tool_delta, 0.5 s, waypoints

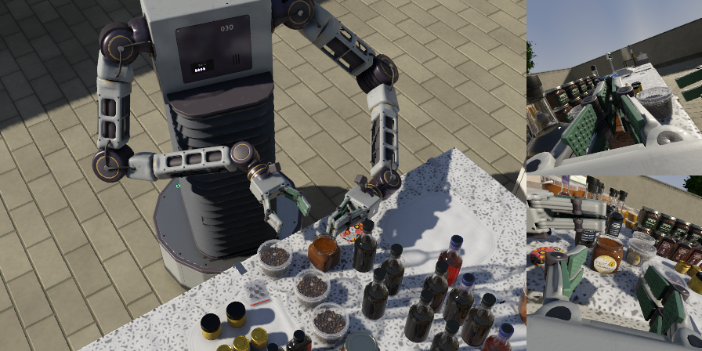R 32 1341 1071, 56 23 -80, -82 0 -58, 82. L 144 1302 1010, -67 -16 -73, -74 1 67, 7. Camera 1419, -3 74 67, 100 4 0

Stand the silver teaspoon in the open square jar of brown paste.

R500500500 L500500500500500500532
